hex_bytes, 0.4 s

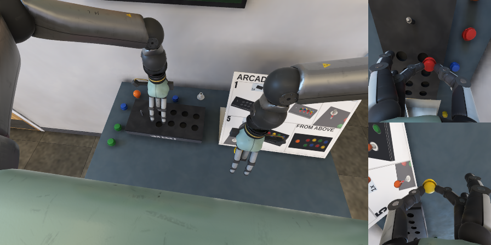R 192 574 223, -1 100 1, -14 0 -99, 18, tips 0 -19 145, 23 78 145, 0 18 146, -23 78 145. L -92 591 431, 0 100 0, 15 0 99, 18, tips 0 18 145, 23 -78 145, 0 -18 146, -23 -78 145. Base. Head 8 60. Camera 1478, 0 87 50, 100 0 0

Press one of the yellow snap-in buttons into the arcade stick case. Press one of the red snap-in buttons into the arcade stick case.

800800800800800800F9080080080080080080080080080080080080080C7A582F800800800F96800800800800800800800800800800800800800800800800800
